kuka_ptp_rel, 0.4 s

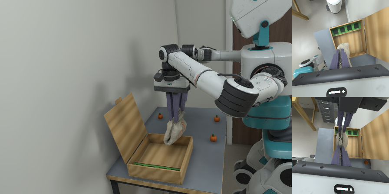R joints 97 -11 -75 79 -91 74 4, 381 258 227, 7 51 -86, 100 -6 5, 7. L joints 123 72 -99 112 -73 105 128, 381 353 227, 4 -1 -100, 100 -7 4, 8. Torso joints 307. Base. Camera 125 1075 609, 43 -84 -34, -90 -40 -14

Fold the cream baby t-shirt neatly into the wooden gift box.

R: PTP_REL {A1 -0.43, A2 -2.11, A3 -0.03, A4 -3.60, A5 0.68, A6 -0.33, A7 -5.46}
R: GRIP(4.1)
L: PTP_REL {A1 0.17, A2 2.68, A3 0.10, A4 1.42, A5 -1.21, A6 0.16, A7 2.85}
L: GRIP(7.4)
